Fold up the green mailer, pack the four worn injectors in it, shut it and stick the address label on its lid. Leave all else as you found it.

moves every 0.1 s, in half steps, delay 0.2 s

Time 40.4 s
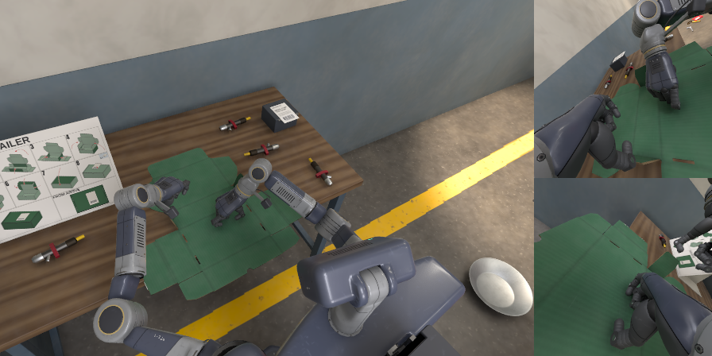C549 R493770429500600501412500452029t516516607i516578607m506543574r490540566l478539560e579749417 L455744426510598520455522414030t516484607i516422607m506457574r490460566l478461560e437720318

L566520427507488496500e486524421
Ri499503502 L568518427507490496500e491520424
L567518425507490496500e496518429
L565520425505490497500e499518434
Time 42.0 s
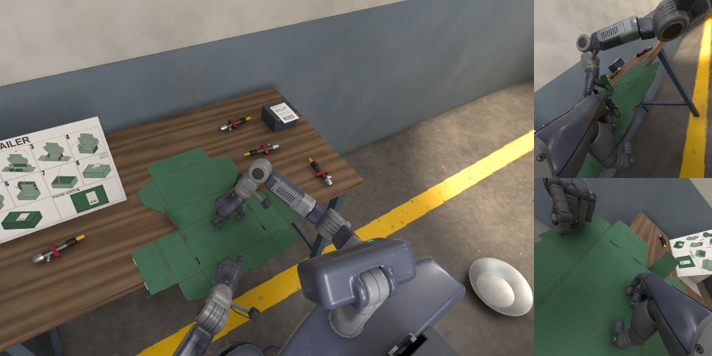C549 R493770429500600501412500452030t516516607i516578608m506543574r490540566l478539560e579749417 L500772382508592538482539410030t516484607i516422607m506457574r490460566l478461560e447753277

L485442520494484501500
Rt499497500 L480442526490478502500
L474448534490476502500t498498499
L467456541492476500500e482464575
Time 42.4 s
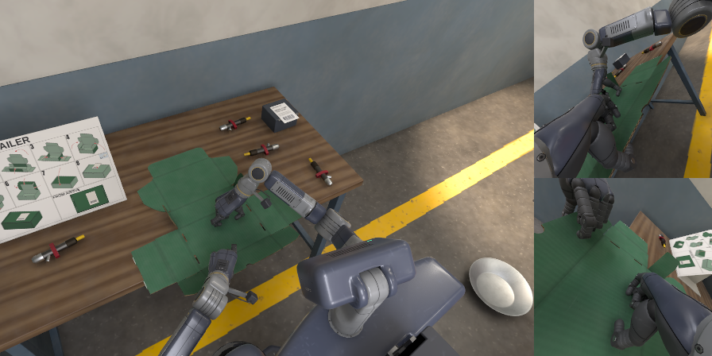C549 R493770429499600501412500452030t515516607i516579608m506543574r490540566l478539560e579749417 L496762387504594535490535407031t517486608i516422607m506457574r490460566l478461560e443750291

Rt500497500i500502501 L463466549496474501500t498497499e487468563
L460480554500476500500t497497499e497478550
L460500554500482500500
Ri500501501 L462516551500490502500t497497498
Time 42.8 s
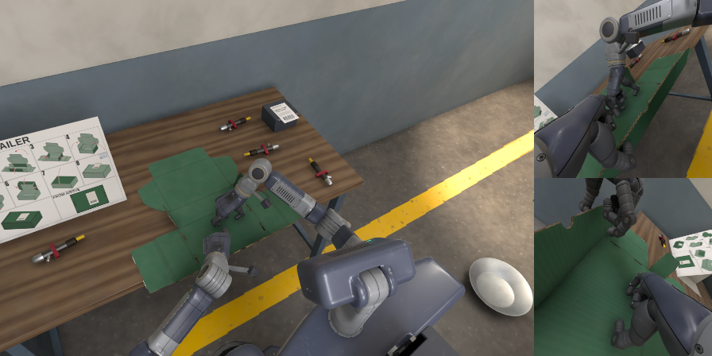C549 R493770429499600501412500452030t515516607i516579608m506543574r490540566l478539560e579749417 L489754396498595531507531405031t517485608i516422607m506457574r490460566l478461560e441744304

Rt501497500 L466532546500496502500
L474536534
Ri500500501 L495508503
L511476472t498500500
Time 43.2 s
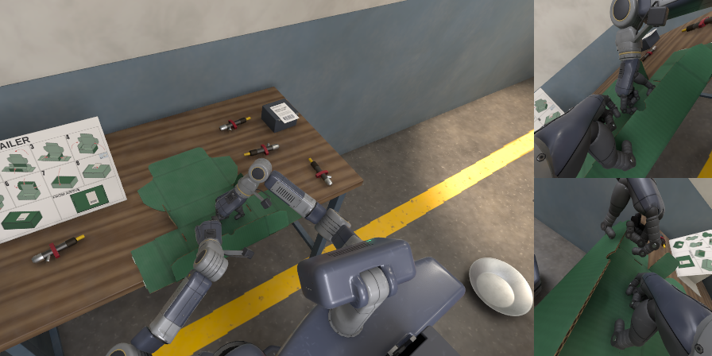C549 R493770429499600501412500452030t515516607i516579608m506543574r490540566l478539560e579749417 L482758406496595530513530406028t516482606i516422607m506457574r490460566l478461560e442746307

L520472443500508502500t498501500e488490470
Rt501497500i500500501 L517482423500512500500t499502500e489498441
L486500421500504500500e496512412
Ri500499501 L452512426502490501500t501502500e508522395
